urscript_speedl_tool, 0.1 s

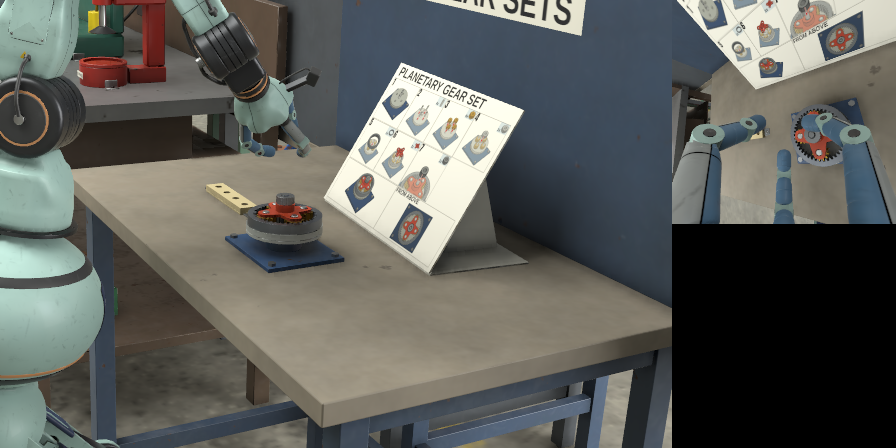R -58 429 1702, 35 70 63, -18 70 -69, 47, tips 0 -32 146, 27 16 147, -27 16 146. Base. Camera 619, 2 32 95, 100 -5 0

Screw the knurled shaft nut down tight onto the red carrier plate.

halt
